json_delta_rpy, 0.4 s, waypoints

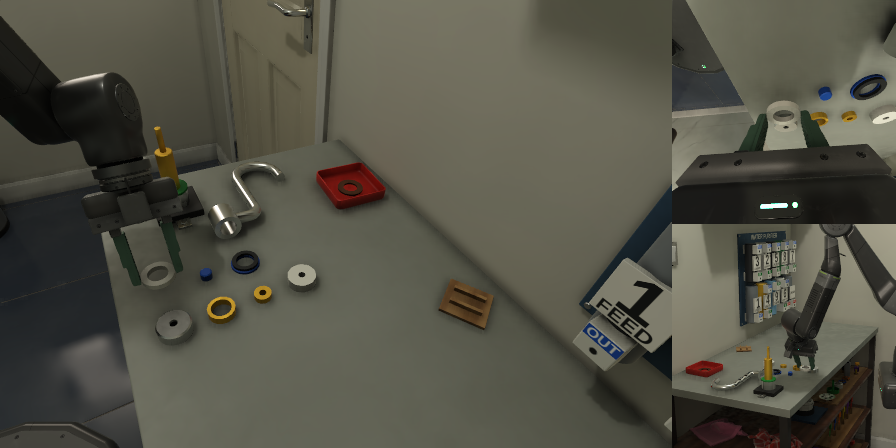R 443 -101 50, -14 -47 -87, 96 -29 1, 45. Base. Camera 324 -521 481, 58 48 -66, 68 -73 7

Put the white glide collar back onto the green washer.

{"arm": {"position": {"x": 11.4, "y": 16.4, "z": 119.0}, "rotation": {"roll": -0.4, "pitch": 0.6, "yaw": 0.1}, "grip": 0.37}, "base": {"forward": 0.0, "left": 0.1, "turn_left": 0.0}}
